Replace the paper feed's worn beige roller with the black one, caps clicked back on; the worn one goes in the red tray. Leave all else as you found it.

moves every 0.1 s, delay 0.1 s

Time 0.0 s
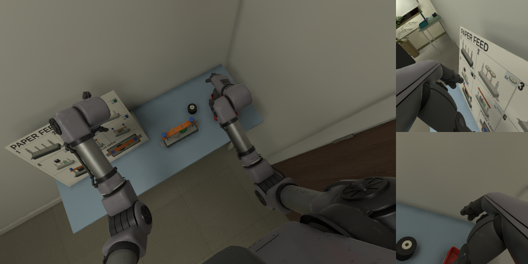C572 R515676355481597512480485597096t515488623i526605624m505606625r484606622l460602603e559650252 L399661299493599512587500548096t515512623i526395624m505394625r484394622l460398603e454636231

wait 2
Rr501490501l500498501
Rr504458494l505476507
Rr505437467l511447495
Rr504448447l512439467
Rr501476456l507460453
Rr500495478l502489465
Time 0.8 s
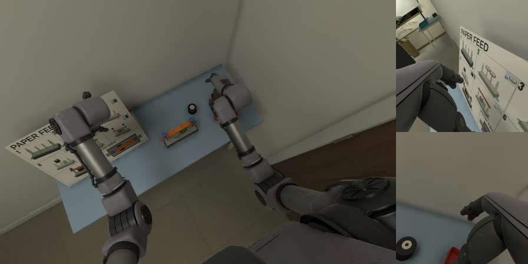C572 R515676355481597512480485597096t515488623i526605624m505606625r489544592l471549599e559650252 L399661299493599512587500549096t515512623i526395624m505394625r484394622l460398603e454636231

Rr500499493l499502484
Rr500500495l500501494
R504502499500502501500t500503501i500497501m500496500r500501496
R510504497499505502500t500507501i499493501m500493500
R519507494499508503500t500510501i499490501m500490500l500500499
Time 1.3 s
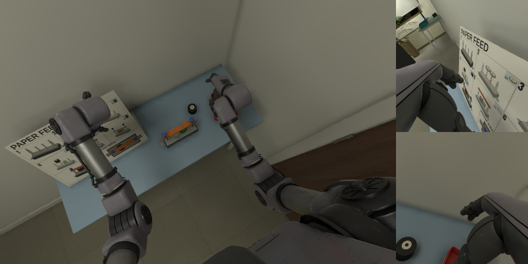C572 R515676355481597512481484597096t515488623i526605625m505606625r489540567l473538560e559651252 L399661299493599512587500549096t515512623i526395624m505394625r484394622l460398603e454636231

R528510492499512505500t500511501i499490500m500489500
R533511489499515507500t500511500i499490500m500489500
R535510487500516508500t500511500i499490500m500489500
R534508486500516509500t500511500i499489500m500489500
R535506485500516510500t500511500i499490500m500489500
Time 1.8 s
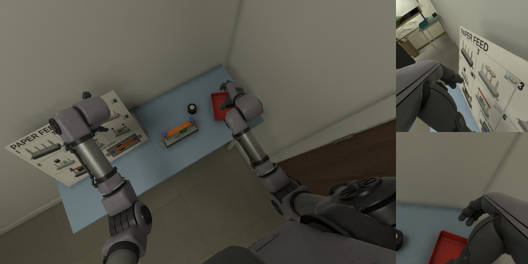C572 R530680350474595516505485599069t515505625i524589626m505589625r489540566l473538559e573651244 L399661299493599512587500548096t515512623i526395624m505394625r484394622l460398603e454636231

R533504484501515510500t500511500i499490500m500489500
R532502483501514511500t500510500i499490500m500490500
R530500481501513512500t500503500i500495500m500495500
R527498480501512513500t500502500i500496500m500496500
R524496479501512514500t500499500m500499500
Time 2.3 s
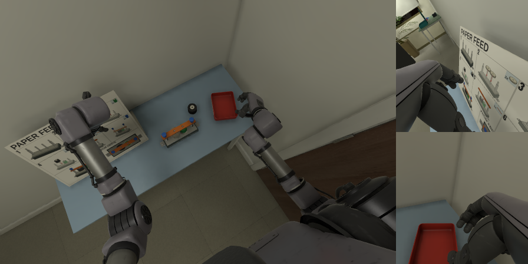C572 R547682342460588525535489593039t515519625i523573626m505574625r489540566l473538559e594645233 L399661299493599512587500549096t515512623i526395624m505394625r484394622l460398603e454636231

R521495479500510514500t500509499i500494499m500495499r500500499l500500499
R516495482499508512500t500501500i500499500m500499500r500501500l500499500
R510496487499505510500t500504499i500499499m500498499r500501500l500500501
R505498492499503506500t500499500i500502500m500502500r500500501l500500501
hold
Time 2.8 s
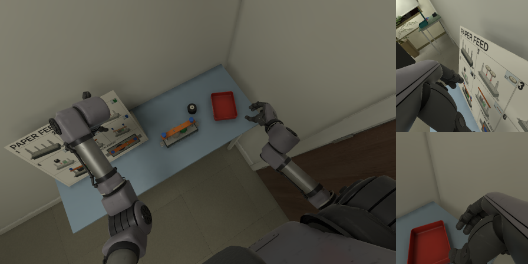C572 R556679332446578533551499586033t515522624i523570625m505570625r489541566l473537559e611635225 L399661299493599512587500548096t515512623i526395624m505394625r484394622l460398603e454636231

hold
Ri500501500
B499500503
B497500512
B494499525
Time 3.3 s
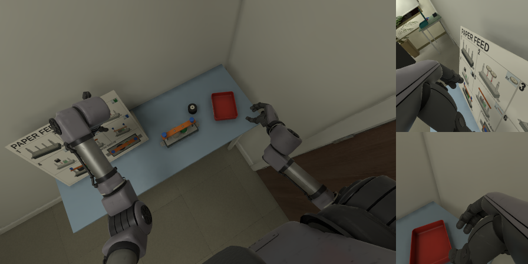C571 R556679331445577533552500586035t515522624i523572625m505572625r489540566l473537560e613634224 L398661299493599512587500549096t515512623i526395624m505394625r484394622l460398603e454636231

B491499538
B488499549
B486499558
B484498566
B483497571
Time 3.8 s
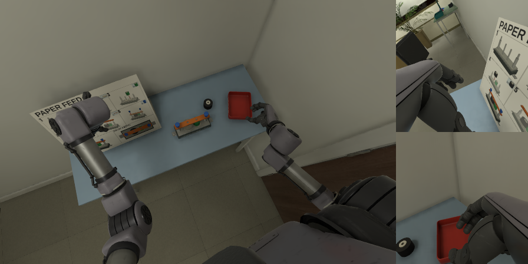C571 R554678332444577531549500587035t515522624i523572625m505572625r489540566l473537560e613633226 L397660295493599512586500551096t515512623i526395624m505394625r484394622l460398603e455635231

B482497575
B482498578
B482498578
B483498574
B483497569
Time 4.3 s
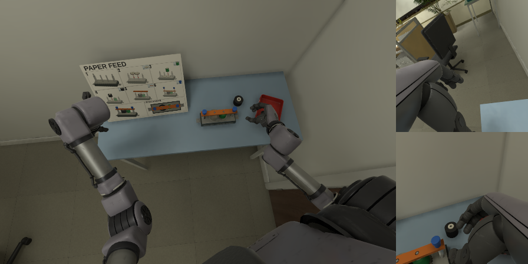C572 R552680330444577531549500587035t515522624i523572625m505572625r489540566l473537560e612635223 L396662292493599512586500552096t515512623i526395624m505394625r484394622l460398603e454637229

B485498563
B487498555
B489499546
B492499534
B495500522
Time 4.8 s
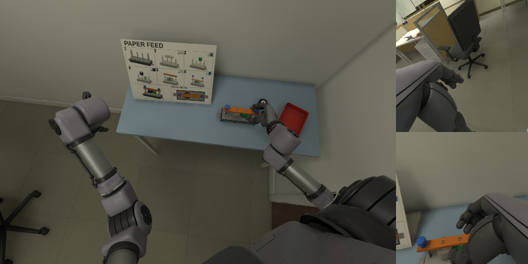C572 R551676331445577533552500586035t515522624i523572625m505572625r489540566l473537560e607632224 L393659298493599512587500549096t515512623i526395624m505394625r484394622l460398603e449634232

B498500510
hold
hold
hold
hold
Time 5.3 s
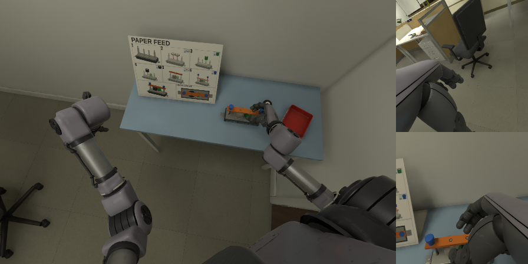C571 R556679331446577534553500585035t515522624i523572625m505572625r489540566l473537560e611635223 L398662301493599512588500547096t515512623i526395624m505394625r484394622l460398603e452637232

R497502503
R493505507
R486509513
R480513519
R474517525
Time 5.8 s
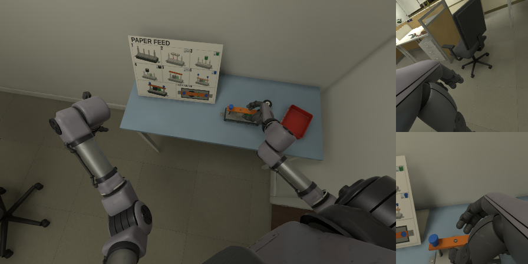C571 R552682335446577534553500585035t515522624i523572625m505572625r489540566l473537560e605639225 L398662301493599512588500547096t515512623i526395624m505394625r484394622l460398603e453637232

R471519528
R474521523
R481521515
R490518508
R496513503
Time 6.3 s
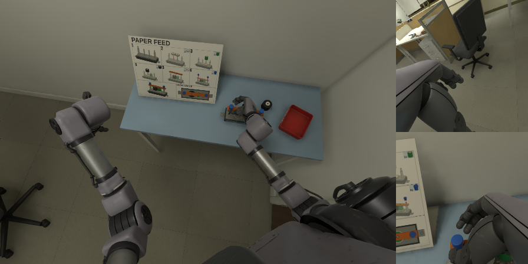C571 R540693346446577534553500585035t515522624i523572625m505572625r489540566l473537560e584649233 L398662301493599512588500547096t515512623i526395624m505394625r484394622l460398603e453637232

hold
hold
hold
Rt500503500i500497500m500497500
Rt500505500i500496500m500496500
Ri500496500
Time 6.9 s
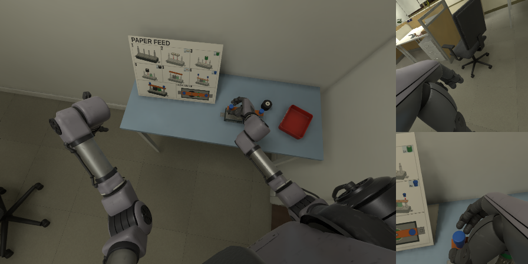C571 R539695347446577534553500585032t515523624i523571625m505571625r489540566l473537560e582649234 L398662301493599512588500547096t515512623i526395624m505394625r484394622l460398603e453637232

Rt500504500i500496500m500496500
Rt500504500i500496500m500496500
Ri500496500m500496500
Rt500504500i500496500m500496500
Rt500504500i500496500m500496500
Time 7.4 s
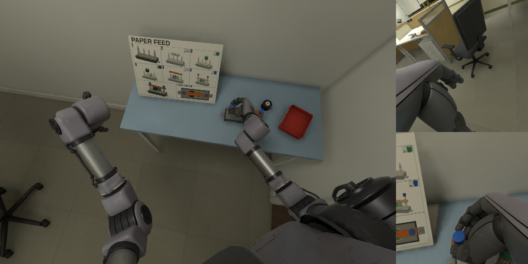C571 R539695347446577534553500585020t515529624i522564625m505565625r489540566l473537560e582649234 L398662301493599512588500547096t515512623i526395624m505394625r484394622l460398603e453637232

Rt500499500i500496500m500501500
R500501500t500501500i500499500m500499500
Rt501514496i500495498m500494498r500500498l500500498
Rt503527490i499489496m500488495r500500497l500500497
Rt504534485i499484494m500484492
Rt504532486r500500497l500500497
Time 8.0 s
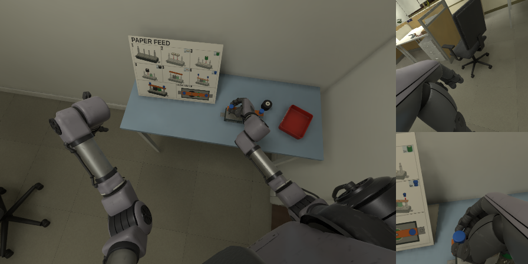C571 R539696347446577534553500585015t515532624i522562625m505564625r489540564l473537558e582649234 L398662301493599512588500547096t515512623i526395624m505394625r484394622l460398603e453637232

R501500500500500500500m500483492r500500497
Rl500500498
Rr500500497l500500498
Rt506531486l500500498
hold
R502499500r500501497l500501498
R502497500
R502494500
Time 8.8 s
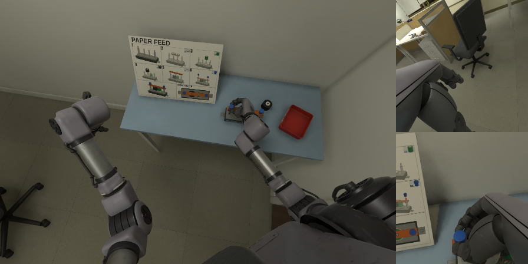C571 R539696347446577534553500585014t514533624i522561625m505563625r489541559l473538553e582650234 L398662301493599512588500547096t515512623i526395624m505394625r484394622l460398603e453637232

R502491500m500482491r500501499l500501499
R502486500
R502483500i499483494m500487494r500501499l500501499
R501488494500502500500t504520492i499486495m500493497r500501499l500501499
R503497483500505500500t503518493i499486495m500495498
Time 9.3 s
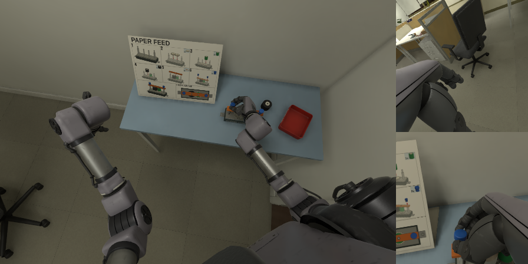C571 R540691346446577534553500585009t516536623i522562625m505558623r488542556l472539551e583649233 L398662301493599512588500547096t515512623i526395624m505394625r484394622l460398603e452637232

R505510471500508500500
R508523462500512500500m500495498
R508534462500514501500t502521491i499484494m500493497
R507542466500514501500t502520492i499485494m500494497
R504543475500513500500t502518493i499486495m500495498
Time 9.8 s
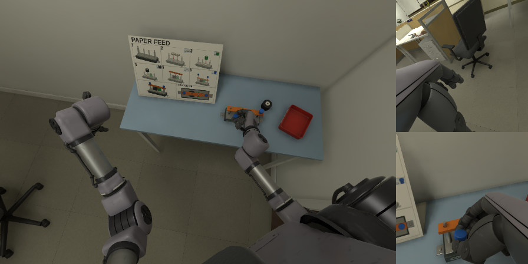C571 R543698332452577543567500574010t516535623i522562625m505558623r488543556l472540551e580647219 L398662301493599512588500547096t515512623i526395624m505394625r484394622l460398603e453637232

R502538485500511500500
R501530493500507501500
R501520498500503501500
R501511500500501500500t501509497i499493498m500497499
Rt500501500i500499500m500499500
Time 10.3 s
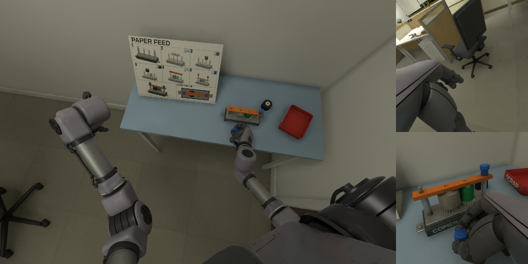C571 R545716324460576550578500562010t516535623i522562625m505558623r488543556l472540551e575648218 L398662301493599512588500547096t515512623i526395624m505394625r484394622l460398603e453637232

Rt500499500i500501500m500501500
R500500500
Rt500500499i500501500m500502500
Ri500501500
Rt500495500i500505500m500506500r500500501
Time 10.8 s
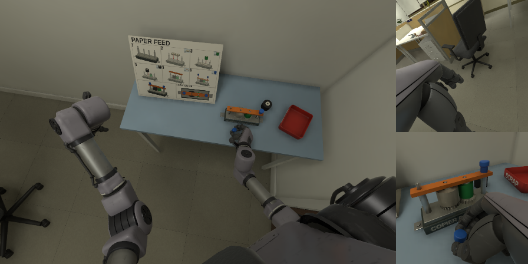C571 R545717324460577550578500562014t515533623i522564626m505560624r488543556l472540551e575648218 L398662301493599512588500547096t515512623i526395624m505394625r484394622l460398603e453637232

Rt500489501i501509500m500511501r500498505l500499504
Rt500488501i501509500m500513501r500497506
Ri500505500m500508501r500497507l500499505
Rr500499506l500499505
hold
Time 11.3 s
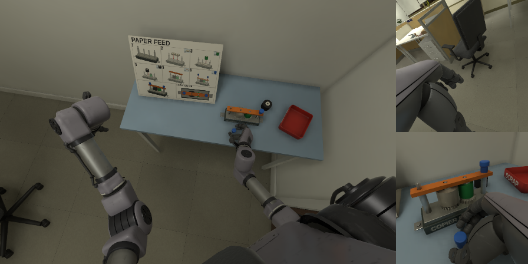C571 R545717324460577550578500562037t515522624i523574626m505573625r489540562l473539555e575648218 L398662301493599512588500547096t515512623i526395624m505394625r484394622l460398603e453637232

Rl500499503
hold
hold
R500494500
R500488500t500501501i500498500m500499501
R501477500t500503500m500499500
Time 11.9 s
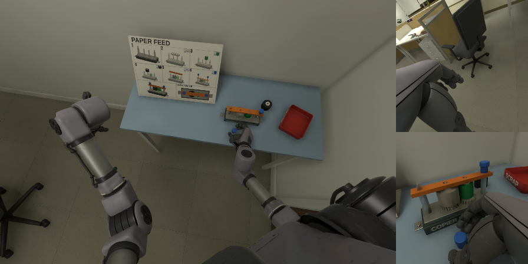C571 R545716324460577550578500562038t515520624i523574626m505573625r489540566l473538559e575648218 L398662301493599512588500547096t515512623i526395624m505394625r484394622l460398603e453637232

R504467501t501511499i500494499m500495499r500500498l500500499
R512460505t500502500i500498500m500498500r500500501l500500501
R521458509t500498500i500501500m500500501r500500501
R530461513m500502501l500500501
R536467516
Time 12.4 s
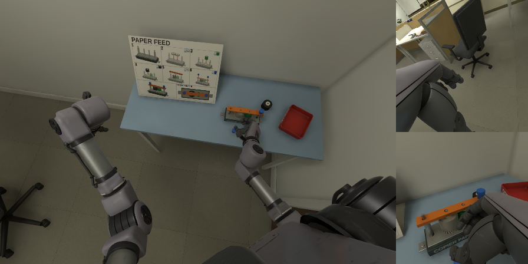C571 R550698326460577550578501562031t515525624i523570625m505571625r489540566l473538560e580646214 L398662301493599512588500547096t515512623i526395624m505394625r484394622l460398603e453637232

R540475518
R543482518
R542490517
R536497515
R521504510
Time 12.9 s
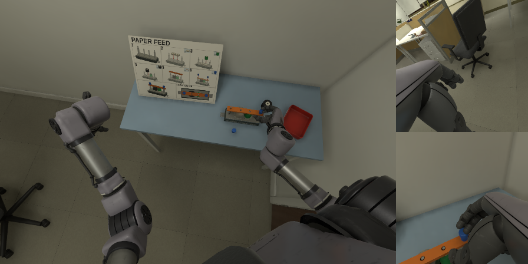C571 R571686335460577550578501562035t515522624i523572625m505572626r489540566l473538560e609636225 L398662301494599512588500547096t515512623i526395624m505394625r484394622l460398603e453637232

R509508504
R501506500
hold
hold
hold
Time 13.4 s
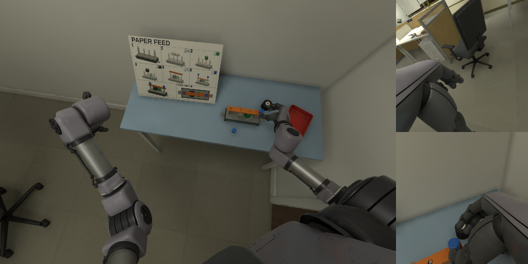C571 R577688337460577550578500562035t515522624i523572625m505572626r489540566l473538560e615633228 L398662301493599512588500547096t515512623i526395624m505394625r484394622l460398603e453637232

R499503502
R498507504
R496512506
R494515507
R496514505
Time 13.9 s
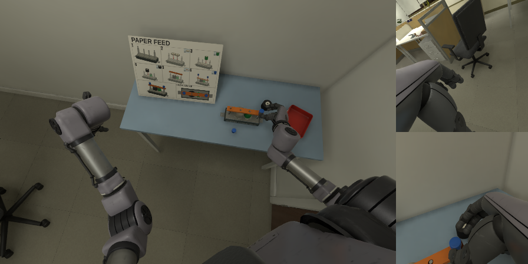C571 R576691339460577550578500562035t515522624i523572625m505572626r489540566l473538560e611635229 L398662301493599512588500547096t515512623i526395624m505394625r484394622l460398603e453637232

R498510503
R501505500
R500501500
R500500500
Rt500501500i500498500m500497499
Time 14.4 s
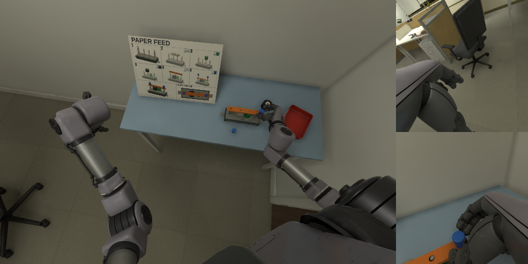C571 R575696340460577550578500562035t515522624i523572625m505572626r489540566l473538560e608638230 L398662301493599512588500547096t515512623i526395624m505394625r484394622l460398603e453637232

Rt500505500i500495500m500494499
hold
Ri499495500m500495500
Rt500503500i499495500m500501500
Rt500503500i499495500m500501500
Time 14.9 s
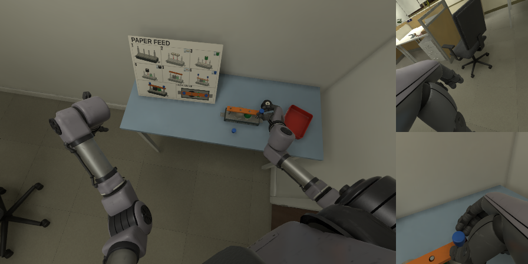C571 R575696340460577550578500562025t515526624i522566625m505567625r489540566l473538560e608638230 L398662301493599512588500547096t515512623i526395624m505394625r484394622l460398603e453637232

Rt500503500i499494500
Rt500504500i499494500
Ri500496500
Rt500505498i500496498m500497499l500500499
Rt501516495i499491496m500492497r500500497l500500497
Rt503526490i499486494m500487495
Rt503529488i499485494m500486494r500500497
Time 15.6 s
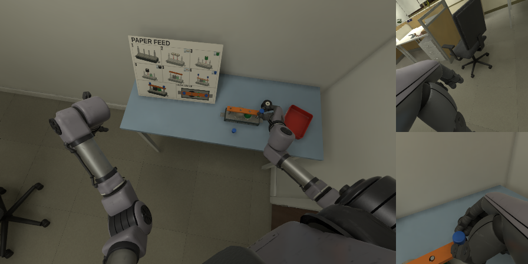C571 R575696340460577550578500562019t515530624i522560625m505567625r489540565l473538558e608638230 L398662301493599512588500547096t515512623i526395624m505394625r484394622l460398603e453637232

Rm500485494r500500497l500500498
Rt504531487i499484494m500484494r500500497l500500498
Rt505530487m500483493r500500497l500500498
Rr500500497l500500498
Rl500501498
R501498499r500501497l500501498
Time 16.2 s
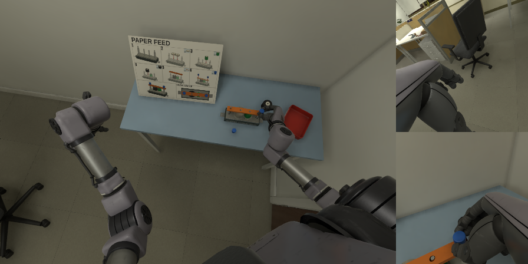C571 R575696340460577551579500562017t514531624i522560625m505567625r489540559l473538554e607638230 L398662301493599512588500547096t515512623i526395624m505394625r484394622l460398603e453637232

R501496500
R501493500l500501498
R501489500r500501499
R501483500
R501485498i498482493m500494498r500502499l500501499
